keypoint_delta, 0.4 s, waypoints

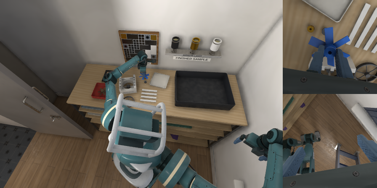R 484 772 143, 0 100 0, 75 0 -67, 110. L -43 915 803, 0 100 1, -5 1 -100, 24. Base. Camera 1055, -6 84 55, 100 7 0

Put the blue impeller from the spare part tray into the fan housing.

R500500500 L349514472503499522497500474 B500500500
